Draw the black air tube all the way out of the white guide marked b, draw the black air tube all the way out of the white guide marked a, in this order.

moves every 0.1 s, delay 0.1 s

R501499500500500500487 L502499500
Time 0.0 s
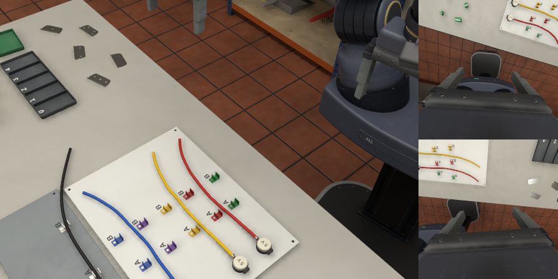C547 R481619437500600500424500565110e552553472 L567615371500600500424500565110e645552372

R496504496500498501500
R487511488501494502474
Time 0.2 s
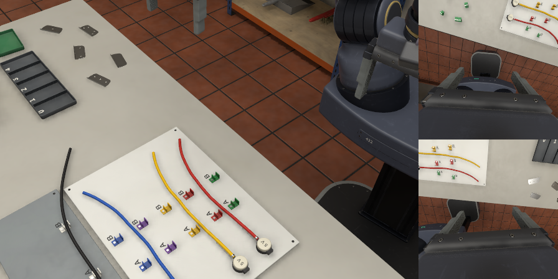C547 R481619437500600500424500565110e552553472 L567615371500600500424500565110e645552372

R478518480501490503500 L501500500
R470524473501488504472
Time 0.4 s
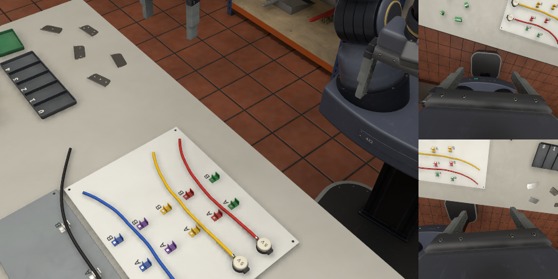C547 R476623433498600501419498559085e547555467 L567615371500600500424500565110e645552372

R466528471501487505500
R466529470501486505486
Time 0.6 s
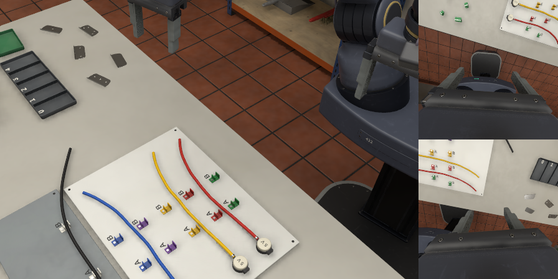C547 R470628428496600501415496553071e544556464 L567615371500600500424500565110e645552372

R466529471501486505500
R466530470501487505487
